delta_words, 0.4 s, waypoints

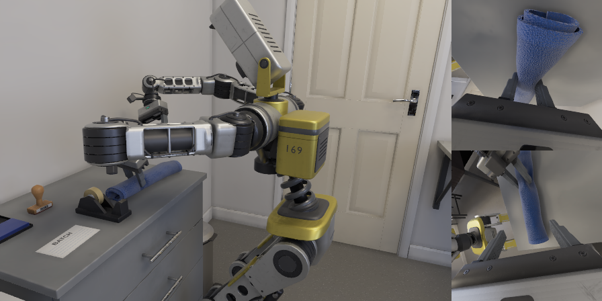R -252 291 1150, 17 82 -55, -81 43 40, 91. L -283 403 990, 11 90 41, -90 -9 43, 34. Base. Camera 437, 1 28 96, 100 -2 0

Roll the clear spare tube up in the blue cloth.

R right 5 up 19 away 4 tipaway 2 tipleft 4 L right 1 down 2 tipnear 2 tipright 4 close 6 B500500500
